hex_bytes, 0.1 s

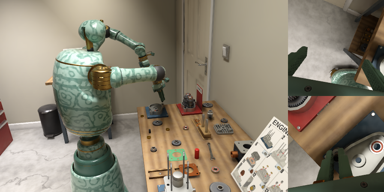R 97 613 1469, 25 96 -12, -43 0 -90, 10. L 8 492 1694, 26 96 6, 23 0 -97, 110. Base. Camera 691, -2 37 93, 100 6 0

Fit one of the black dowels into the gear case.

7F98018288097EB802FFF800800800800800800000800800800
